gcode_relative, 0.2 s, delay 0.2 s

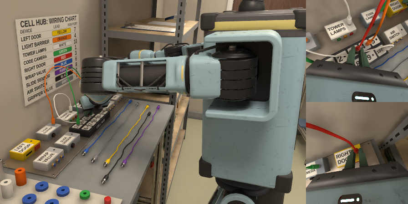R 743 -323 57, 65 2 -76, 3 -100 0, 12. L 596 -36 61, 58 -32 -75, -49 -87 0, 12. Base. Camera -64 846 546, 35 -86 -36, -91 -40 6

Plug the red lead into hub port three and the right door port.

T1 G91 G1 X0.2 Y-0.1 Z0.4 A0.0 B0.0 C0.0 S0.2
T2 G91 G1 X0.3 Y-0.1 Z-1.6 A-0.4 B-0.1 C0.0 S0.0
